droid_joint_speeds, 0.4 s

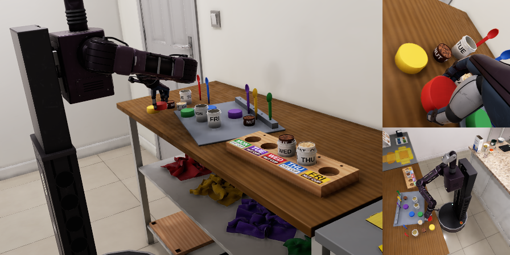R joints 72 -3 -99 103 -146 78 -100, 384 200 54, 0 0 -100, 85 53 0, 52, tips 13 5 105, 20 69 105, 5 70 105, -8 34 49, -18 33 44. Torso joints 697. Base. Camera -260 -1392 549, 42 84 -34, 88 -47 -9

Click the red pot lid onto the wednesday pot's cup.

[0.71, 0.48, -0.23, 0.64, 0.43, -0.13, 0.45, 0.53, 0.000, 0.000, 0.000, 0.000, 0.000, 0.000, 0.000, 0.000, 0.000, 0.000, 0.000, 0.000, 0.000, 0.000, 0.000, 0.003, 0.000, 0.000, 0.000]
